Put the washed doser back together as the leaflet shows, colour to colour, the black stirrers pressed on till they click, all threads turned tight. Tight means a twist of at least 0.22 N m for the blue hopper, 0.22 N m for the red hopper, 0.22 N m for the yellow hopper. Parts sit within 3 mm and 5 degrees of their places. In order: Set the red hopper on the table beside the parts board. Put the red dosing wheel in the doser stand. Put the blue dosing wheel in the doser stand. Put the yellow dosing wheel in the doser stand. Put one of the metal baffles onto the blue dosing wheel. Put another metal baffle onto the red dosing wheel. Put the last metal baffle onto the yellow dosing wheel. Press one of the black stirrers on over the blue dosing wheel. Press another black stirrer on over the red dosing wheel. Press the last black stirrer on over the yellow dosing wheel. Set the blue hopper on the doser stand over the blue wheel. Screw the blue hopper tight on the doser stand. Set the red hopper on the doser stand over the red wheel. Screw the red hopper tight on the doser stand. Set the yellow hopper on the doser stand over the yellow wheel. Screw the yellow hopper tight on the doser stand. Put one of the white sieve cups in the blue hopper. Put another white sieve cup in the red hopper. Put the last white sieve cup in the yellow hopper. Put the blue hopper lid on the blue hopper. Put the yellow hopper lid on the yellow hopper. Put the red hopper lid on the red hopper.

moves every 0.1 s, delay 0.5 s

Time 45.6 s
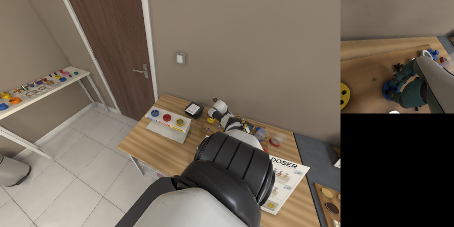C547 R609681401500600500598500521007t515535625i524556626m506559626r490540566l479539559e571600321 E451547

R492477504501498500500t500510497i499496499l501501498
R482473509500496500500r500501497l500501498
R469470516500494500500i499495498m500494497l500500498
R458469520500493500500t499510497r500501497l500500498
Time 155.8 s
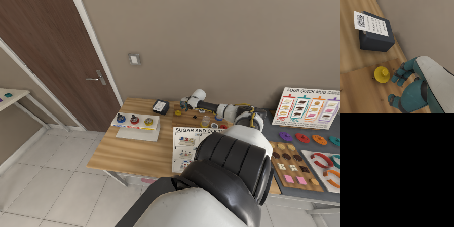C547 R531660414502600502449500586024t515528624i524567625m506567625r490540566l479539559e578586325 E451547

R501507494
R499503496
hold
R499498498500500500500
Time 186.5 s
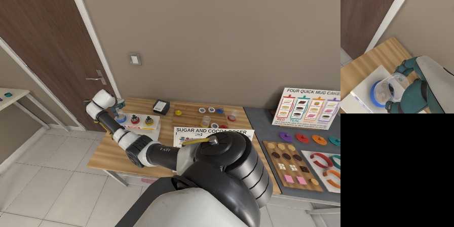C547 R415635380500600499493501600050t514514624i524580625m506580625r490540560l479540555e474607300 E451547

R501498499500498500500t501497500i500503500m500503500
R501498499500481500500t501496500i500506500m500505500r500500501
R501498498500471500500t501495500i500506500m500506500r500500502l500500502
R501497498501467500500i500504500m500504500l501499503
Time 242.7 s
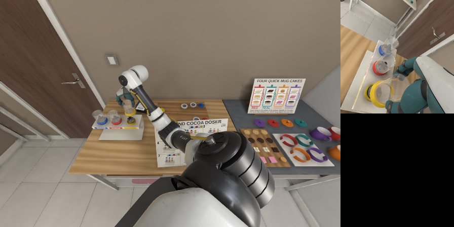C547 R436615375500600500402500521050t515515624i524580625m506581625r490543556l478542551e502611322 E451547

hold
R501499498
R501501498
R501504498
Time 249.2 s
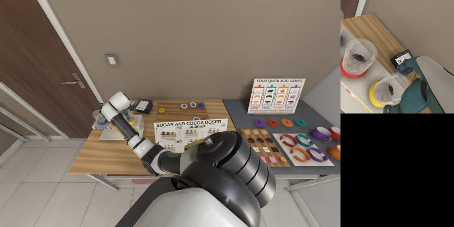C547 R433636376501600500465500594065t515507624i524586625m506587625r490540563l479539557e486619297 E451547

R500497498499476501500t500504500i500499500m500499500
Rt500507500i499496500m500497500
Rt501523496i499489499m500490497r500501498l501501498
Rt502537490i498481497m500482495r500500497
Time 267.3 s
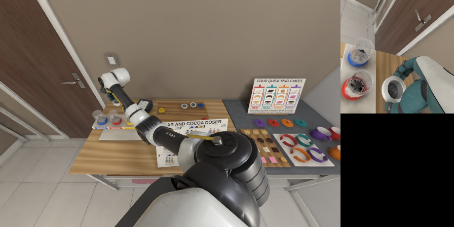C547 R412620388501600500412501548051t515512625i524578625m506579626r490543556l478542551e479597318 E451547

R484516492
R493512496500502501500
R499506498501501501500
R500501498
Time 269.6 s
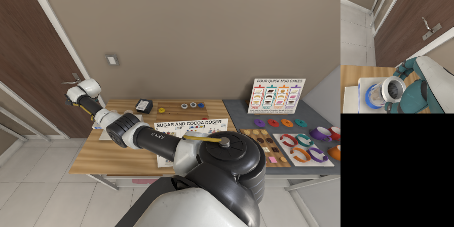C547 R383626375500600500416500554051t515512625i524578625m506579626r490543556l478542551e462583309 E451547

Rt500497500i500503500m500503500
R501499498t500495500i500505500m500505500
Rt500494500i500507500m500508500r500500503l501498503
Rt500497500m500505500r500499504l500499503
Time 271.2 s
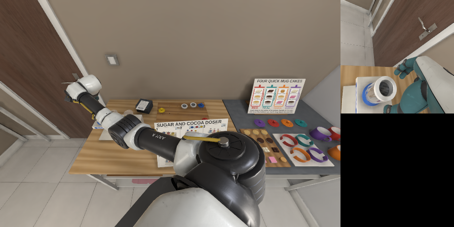C547 R385621375500600500417500556065t515507625i524587625m506587626r490541564l478539558e463585309 E451547

R554502523500507500500
R554501522500507500500
R554502521500507499500
R555502521500507499500
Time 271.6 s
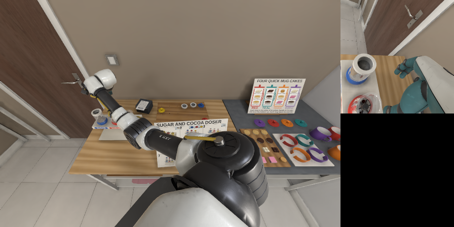C547 R406618386500600500423500564068t515505625i524588625m506588626r490540566l478539560e471595313 E451547

R556503521500507500500
R556502520500507500500
R556502519500507500500
R556502518500507500500
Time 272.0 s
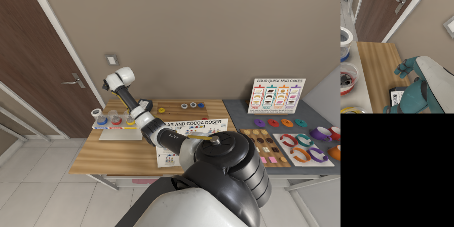C547 R427619396500600500430500571068t515505625i524588625m506588626r490540566l478539560e485602319 E451547

R556502518500507500500
R556502517500508500500
R557502517500508500500
R555502515500507500500
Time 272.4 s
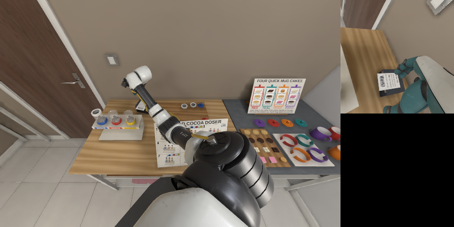C547 R449621405500600500437500577068t515505625i524588625m506588626r490540566l478539560e502607326 E451547

R550501513500506500500
R542501510500506500500
R532500507500505500500
R522499504
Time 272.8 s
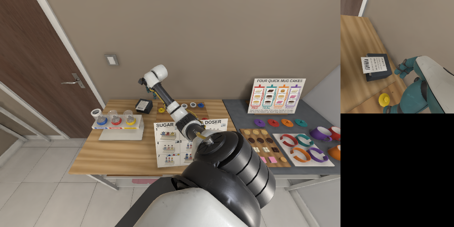C547 R470622413500600500445500584068t515505625i524588625m506588626r490540566l478539560e522607331 E451547

R513499502
R506499501500501500500
hold
hold
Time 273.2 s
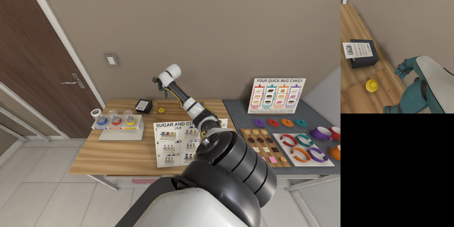C547 R489624418500600500452500588068t515505625i524588625m506588626r490540566l478539560e541602334 E451547

hold
hold
hold
R499498498
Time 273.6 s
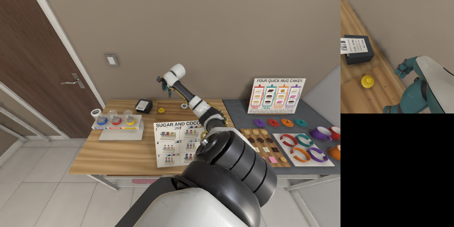C547 R494624420500600500454500589068t515505625i524588625m506588626r490540566l478539560e548599334 E451547

hold
hold
R499499499
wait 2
B499499502
B494496509
B488492519
B482487530
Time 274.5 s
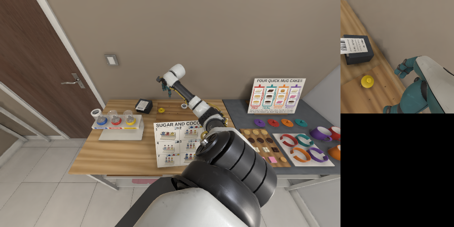C547 R493624420500600500454500589068t515505625i524588625m506588626r490540566l478539560e548599334 E451547

B477482539
B473478546
B469475553
R500498499 B467474558
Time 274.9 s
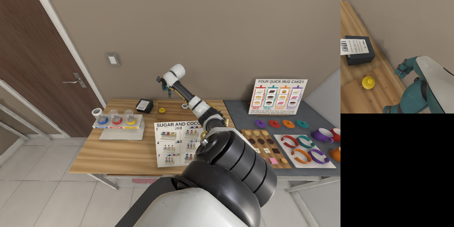C547 R494624420500600500454500589068t515505625i524588625m506588626r490540566l478539560e549599334 E451547

B465473561
B464472561
B466473558
B468474556
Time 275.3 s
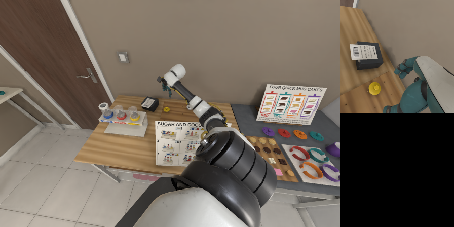C547 R494624420500600500454500589068t515505625i524588625m506588626r490540566l478539560e549599334 E451547

B471477550
B474480544
B479484535
B484488527
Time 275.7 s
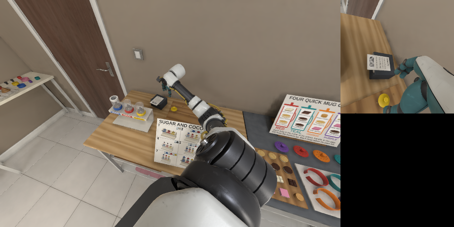C547 R494624420500600500454500589068t515505625i524588625m506588626r490540566l478539560e547599333 E451547

B491493516
hold
hold
hold
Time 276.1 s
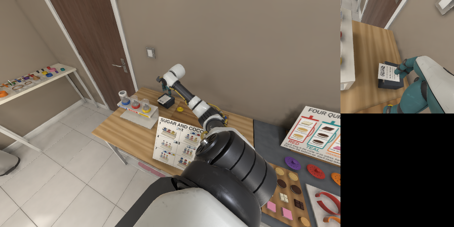C547 R493624420500600500454500589068t515505625i524588625m506588626r490540566l478539560e546599333 E451547

hold
hold
hold
hold
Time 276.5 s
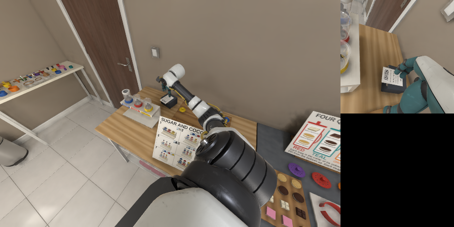C547 R493624420500600500454500589068t515505625i524588625m506588626r490540566l478539560e546599334 E451547

hold
hold
R505499496
R513502494500501500500
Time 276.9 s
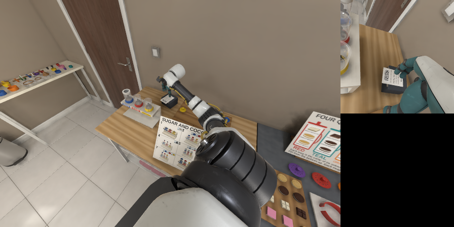C547 R494624420500600500454500589068t515505625i524588625m506588626r490540566l478539560e548599334 E451547

R525506492500503500500
R532510491500505500500
R539517495500508500500
R541525502500511500500
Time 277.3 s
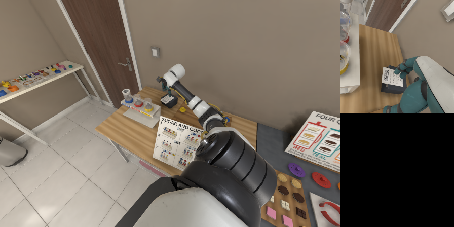C547 R494624420500600500454500589068t515505625i524588625m506588626r490540566l478539560e548599334 E451547

R541532509500512500500
R540535514500512500500
R542535514500511500500
R545532513500511500500
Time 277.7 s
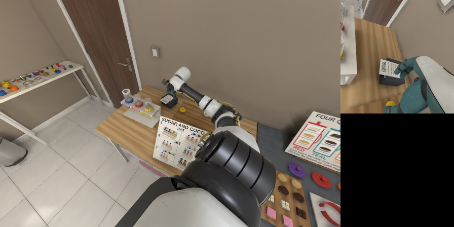C547 R504628417500600500459500591068t515505625i524588625m506588626r490540566l478539560e561594332 E451547

R549528510501510499500
R550526508501510499500
R551526505501509499500
R551525502500509500500
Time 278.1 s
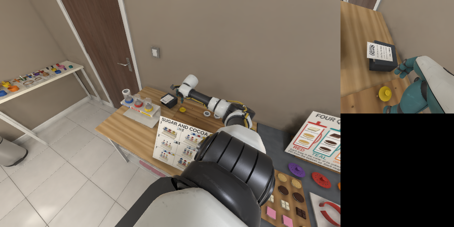C547 R518639421500600500472500596068t515505625i524588625m506588626r490540566l478539560e570588330 E451547

R552522498500508500500
R554519495500508500500
R555516491501508499500
R553514489501509499500
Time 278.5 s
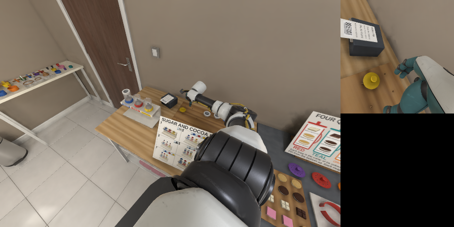C547 R539653427500600500487500599068t515505625i524588625m506588626r490540566l478539560e571590328 E451547

R547516487500508500500
R537517487500507500500
R523517489500505500500
R511514492
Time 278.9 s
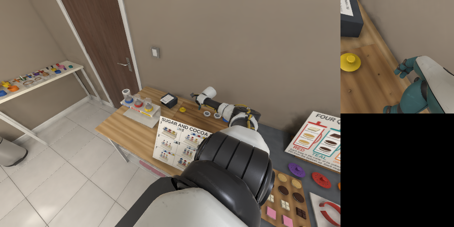C547 R560662427500600500498500600068t515505625i524588625m506588626r490540566l478539560e574589326 E451547

R503508495
R500503496500501499500
hold
hold
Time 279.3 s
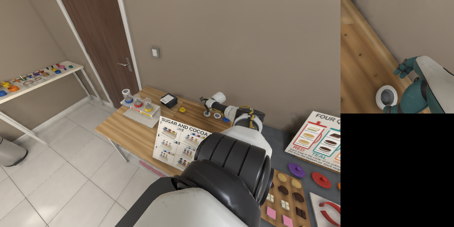C547 R577669423500600500508500600068t515505625i524588625m506588626r490540566l478539560e577588324 E451547

hold
hold
hold
R497497498
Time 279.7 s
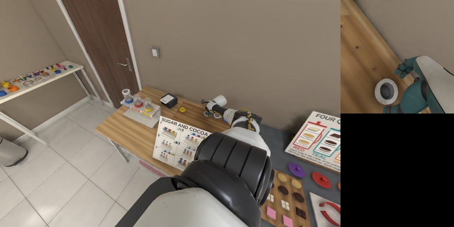C547 R580673422500600500510500599068t515505625i524588625m506588626r490540566l478539560e576592323 E451547

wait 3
R498500497
R498503497
R498509498
R499512498
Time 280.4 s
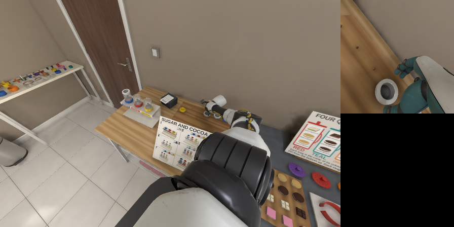C547 R579673422500600500511500599068t515505625i524588625m506588626r490540566l478539560e575592323 E451547

R498513498
R498510498t500505500i500494500m500494500
R498506498t500503500i500498500m500498499
R498503497t501517499i500492500m500492498r500500498l501500498
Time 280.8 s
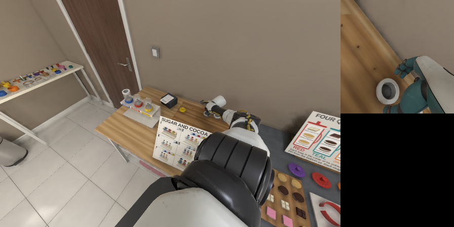C547 R579675422500600500511500599068t515505625i524588625m506588626r490540566l478539560e575593323 E451547

Rt500503500i500495500m500495500r499500500l501500500
Rt500503500r500500501
Rt500504500r500500501
Rt502523496i499492499m500493498r500501498l500500498
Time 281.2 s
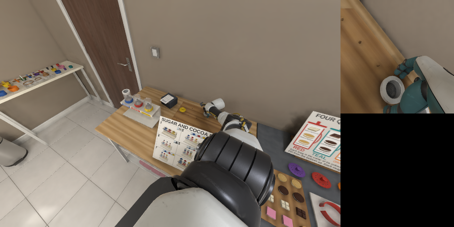C547 R579680422500600500510500599064t515507625i524586625m506586626r490540566l478539560e569598323 E451547

Rt503537491i499485498m500486496r500500497
Rt503537489i499483497m500484495r500500497l501500497
Rt502532491i499482497m500483496r500500497l501501497
R499494498t502525494i498485498m500487497r500500497
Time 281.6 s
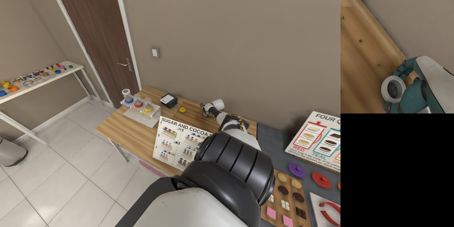C547 R579681422500600500510500599054t515512625i524581625m506581626r490540566l479539560e567599324 E451547

R499489498t502520496i498488499m500489498r500500497l500500498
R495483499t502515497i498491499m500491498r500500497l500500498
R488476501500499500500t501512499i499493500m500493499l500500498
R477470505500498500500t501509499i499494500m500495499r500501497l500501498
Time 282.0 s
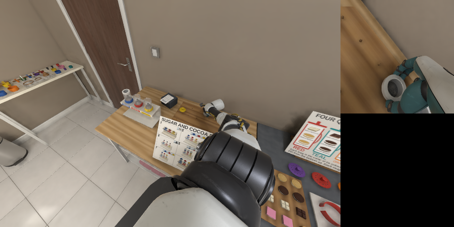C547 R579681422500600500511500599049t515517624i524581625m506581625r490540563l479539557e567599324 E451547

R465466510500498500500l500501498
R455466512500497500500t501512498m500495499r500501498
R450466512500497500500t501516498i499492499m500493499r500501498
R449467511500497500500t501518497i499491499m500492498l500501499
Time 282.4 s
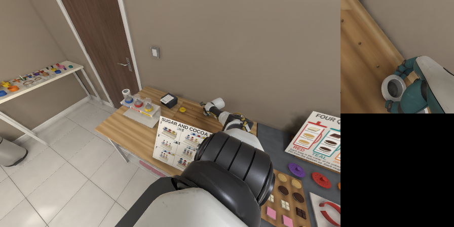C547 R578678422500600500510500599050t515516624i524581625m506581625r490540560l479540554e570597323 E451547

R449467510500497500500t501519497i499490499m500491498r499501499
R450468508500497500500r499502499
R450467507500497500500t501518497
R450466505500497501500
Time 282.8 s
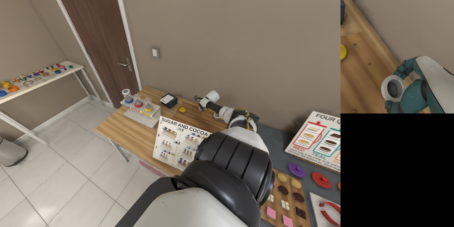C547 R564666426500600500507500600051t515515624i524581626m506581625r490541557l478541552e573592324 E451547

R450465504500497501500
R450465503500497500500
R450466502500497500500
R450466500500497500500
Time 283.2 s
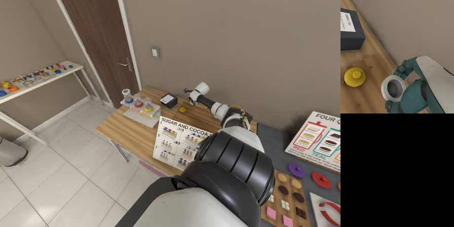C547 R545653430501600500503500600050t515515624i524581626m506581625r490543556l478542551e569593328 E451547

R451466498500497500500
R449467496500497500500
R449469494500497500500
R448471491500497500500
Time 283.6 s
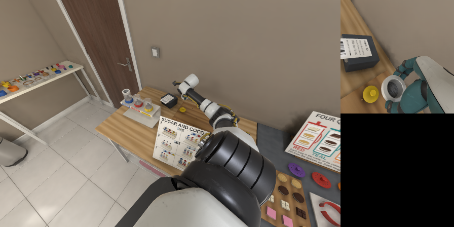C547 R525640432500600500499500600050t515515624i524581626m506581625r490543556l478542551e558596331 E451547

R447473489500496500500
R446476488500496500500
R446478487500497500500
R446480485500497500500
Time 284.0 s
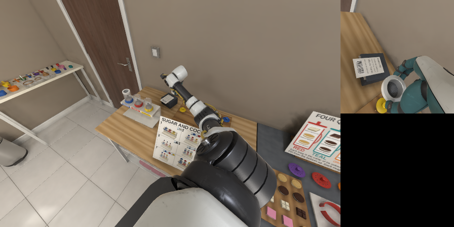C547 R506628431500600500495500600050t515515624i524581626m506581625r490543556l478542551e543600335 E451547

R445482484500497500500
R446486484500497500500
R443490485501497500500
R444497487
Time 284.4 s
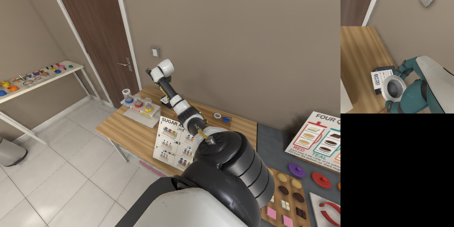C547 R485618427500600500490500600050t515515624i524581626m506581625r490543556l478542551e524600336 E451547

R445505488500498500500
R451514491500498500500
R460522494
R472524497
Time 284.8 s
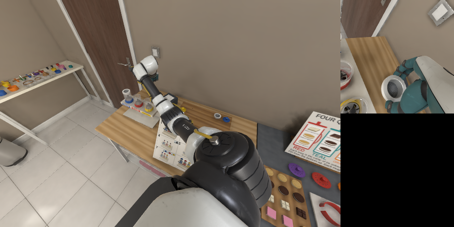C547 R464613422500600500487500599050t515515624i524581626m506581625r490543556l478542551e504598334 E451547

R484521499
R493513500
hold
R500500498
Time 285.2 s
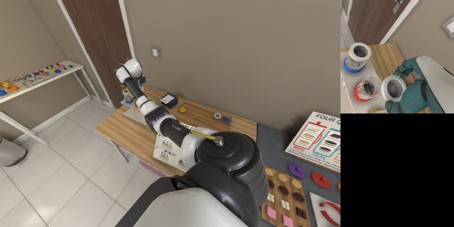C547 R443616418500600500484500599050t515515624i524581626m506581625r490543556l478542551e488594329 E451547

hold
hold
hold
hold
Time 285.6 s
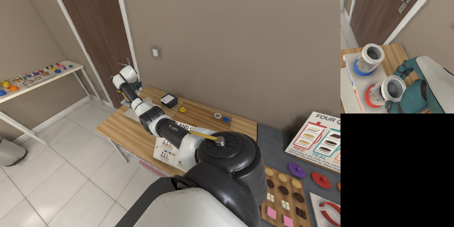C547 R437624418500600500484500599050t515515624i524581626m506581625r490543556l478542551e483592327 E451547

R501498498500501500500
R501498499
R501500499
R501501500
R501503499
R501505499
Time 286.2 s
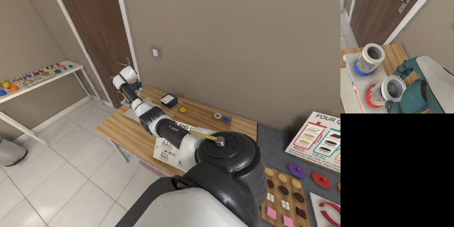C547 R437625418500600500484500599050t515515624i524581626m506581625r490543556l478542551e483592327 E451547

R500507498
R500507498
R500505498
R500503498t500509499i500496499m500496499
